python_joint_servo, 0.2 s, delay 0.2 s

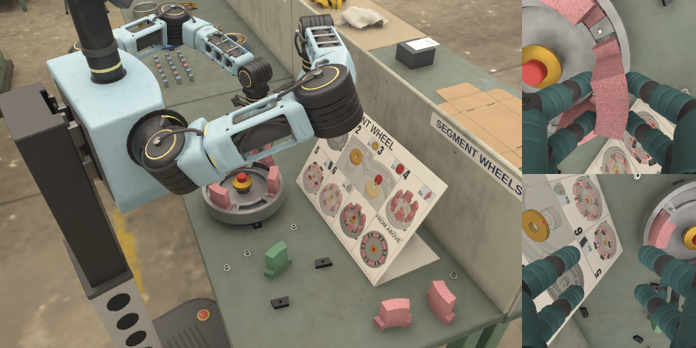R joints 115 34 -107 98 -70 85 90, 471 -119 300, 0 0 -100, -86 51 0, 44, tips 18 -30 131, 19 30 131, -19 30 131, -19 -30 131. L joints 90 26 -102 106 87 -79 -83, 409 45 156, 0 1 -100, 96 28 0, 18, tips 19 18 130, 19 -16 130, -19 -16 130, -19 18 130. Torso joints 776. Base. Camera -107 -832 919, 38 66 -65, 83 -55 -7
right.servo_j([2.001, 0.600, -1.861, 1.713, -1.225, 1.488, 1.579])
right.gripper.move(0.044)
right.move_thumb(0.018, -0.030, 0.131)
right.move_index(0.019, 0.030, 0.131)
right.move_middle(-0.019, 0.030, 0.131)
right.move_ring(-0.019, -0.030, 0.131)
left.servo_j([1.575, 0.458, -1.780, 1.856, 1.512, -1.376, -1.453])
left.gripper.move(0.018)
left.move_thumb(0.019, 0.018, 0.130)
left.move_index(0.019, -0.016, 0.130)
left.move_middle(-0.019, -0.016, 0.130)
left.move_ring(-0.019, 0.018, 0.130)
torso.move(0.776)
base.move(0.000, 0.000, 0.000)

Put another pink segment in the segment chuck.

left.servo_j([1.561, 0.453, -1.789, 1.848, 1.497, -1.365, -1.453])
left.gripper.move(0.003)
left.move_thumb(0.019, -0.005, 0.118)
left.move_index(0.019, 0.018, 0.109)
left.move_middle(-0.019, 0.018, 0.109)
left.move_ring(-0.019, -0.017, 0.109)
